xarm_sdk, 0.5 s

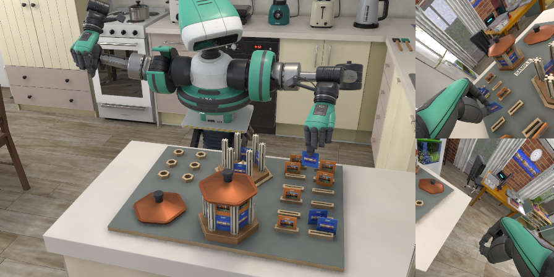R 399 -325 287, 0 0 -100, 99 -12 0, 0, tips 13 40 123, 18 50 125, 6 44 68, -10 41 60, -22 40 55. L 531 411 149, 10 2 -99, -98 17 -10, 0, tips 15 -39 124, 16 -53 126, 7 -44 66, -9 -41 59, -21 -40 53. Base. Camera 1543 412 718, -85 -25 -47, -27 96 -3
right.set_servo_cartesian([398.8, -325.2, 287.0, -180.0, 0.1, 83.1])
right.set_gripper_position(0)
right.move_thumb(12.8, 39.8, 123.1)
right.move_index(18.4, 50.3, 125.0)
right.move_middle(6.2, 43.8, 67.6)
right.move_ring(-9.7, 40.9, 60.3)
right.move_little(-21.7, 40.3, 54.7)
left.set_servo_cartesian([531.2, 411.0, 149.0, -174.3, 2.1, -99.9])
left.set_gripper_position(0)
left.move_thumb(15.3, -39.3, 124.5)
left.move_index(16.4, -52.8, 125.8)
left.move_middle(6.7, -43.8, 66.1)
left.move_ring(-9.5, -40.6, 59.0)
left.move_little(-21.4, -40.1, 53.3)
base.move(0.0, 0.0, 0.0)

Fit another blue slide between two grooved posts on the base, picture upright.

right.set_servo_cartesian([398.9, -325.2, 287.0, -180.0, 0.1, 83.1])
right.move_thumb(14.6, 42.8, 122.9)
right.move_index(18.5, 48.1, 124.1)
right.move_middle(6.2, 43.8, 67.0)
right.move_ring(-9.8, 41.0, 60.3)
right.move_little(-21.4, 40.2, 54.8)
left.set_servo_cartesian([519.5, 296.0, 188.8, -174.2, 5.2, -121.4])
left.move_thumb(16.2, -46.1, 122.5)
left.move_index(17.5, -45.6, 123.5)
left.move_middle(6.7, -43.7, 65.9)
left.move_ring(-10.5, -41.5, 58.2)
left.move_little(-21.1, -40.2, 53.1)
